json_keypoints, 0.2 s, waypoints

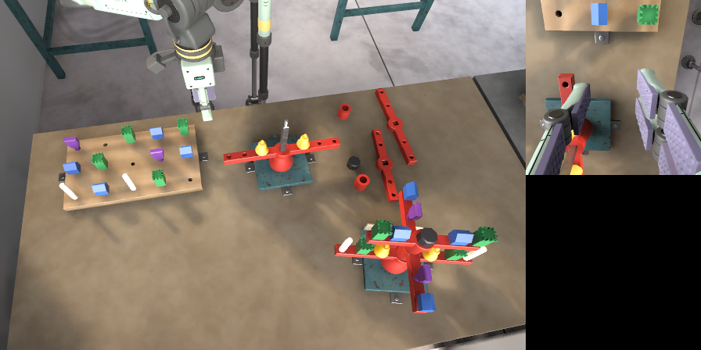R 645 -64 177, 1 1 -100, -100 -6 -1, 41. Camera 1126 -23 776, -45 8 -89, 13 99 2
{"arm": {"points": [643.8, -65.3, 297.1, 675.5, -62.5, 177.5, 614.8, -66.0, 176.8]}}

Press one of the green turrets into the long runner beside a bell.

{"arm": {"points": [619.8, -106.5, 259.8, 650.5, -104.4, 139.9, 589.8, -107.8, 139.7]}}
